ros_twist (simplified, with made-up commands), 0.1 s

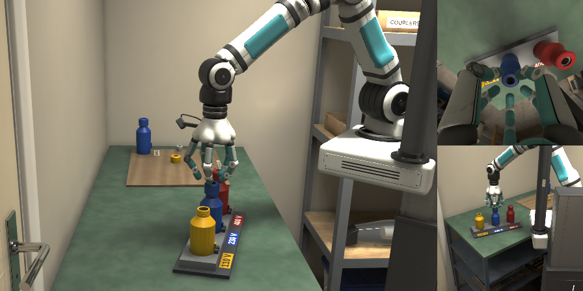R 352 440 182, 0 0 -100, -77 -64 0, 44, tips 0 -34 146, 27 -9 146, 17 23 146, -17 23 146, -27 -9 145. Base. Camera -265 1391 581, 51 -81 -27, -84 -55 4

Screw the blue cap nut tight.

twist: {linear: {x: 0.000, y: 0.000, z: 0.000}, angular: {x: 0.00, y: 0.00, z: 0.00}}
gripper: {position: 0.044}
thumb: {thumb_x: 0.000, thumb_y: 0.016, thumb_z: -0.008}
index: {index_x: -0.034, index_y: 0.014, index_z: -0.014}
middle: {middle_x: -0.020, middle_y: -0.027, middle_z: -0.014}
ring: {ring_x: 0.022, ring_y: -0.027, ring_z: -0.014}
little: {little_x: 0.033, little_y: 0.013, little_z: -0.014}
cmd_vel: {linear: {x: 0.000, y: 0.000}, angular: {z: 0.00}}
